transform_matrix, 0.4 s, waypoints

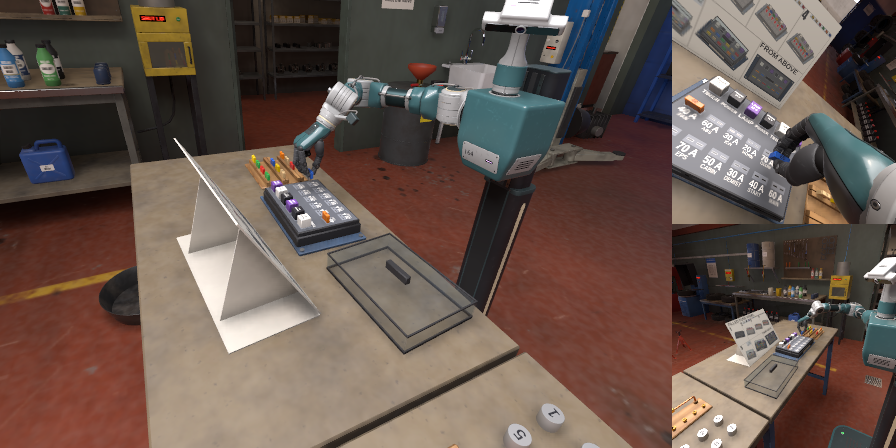R 542 -205 113, 0 0 -100, 100 -1 0, 4, tips 15 35 124, 24 54 126, 7 55 125, -10 42 57, -22 41 51. Base. Camera 939 694 545, -41 -74 -53, -89 46 5
matrix: 0.008 1.000 -0.004 0.542 1.000 -0.008 0.000 -0.205 0.000 -0.004 -1.000 0.113; gripper: 0.004; thumb: 0.015 0.035 0.124; index: 0.024 0.054 0.126; middle: 0.007 0.055 0.125; ring: -0.010 0.042 0.057; little: -0.022 0.041 0.051
base: 0.000 0.000 0.000

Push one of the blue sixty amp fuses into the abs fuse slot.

matrix: -0.001 1.000 0.000 0.562 1.000 0.001 0.008 -0.108 0.008 0.000 -1.000 0.108; gripper: 0.000; thumb: 0.016 0.049 0.120; index: 0.023 0.046 0.123; middle: 0.006 0.049 0.122; little: -0.021 0.041 0.052
